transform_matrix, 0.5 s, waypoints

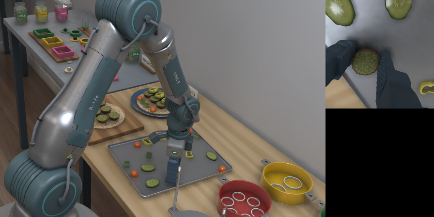R 491 -32 20, 8 5 -100, 88 46 9, 36. Base. Camera -392 -594 868, 70 50 -52, 62 -78 9
matrix: -0.465 0.882 0.076 0.491 0.885 0.463 0.046 -0.032 0.005 0.089 -0.996 0.020; gripper: 0.036
base: 0.000 0.000 0.000

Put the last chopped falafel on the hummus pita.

matrix: -0.465 0.882 0.077 0.492 0.885 0.463 0.046 -0.028 0.005 0.089 -0.996 0.056; gripper: 0.033
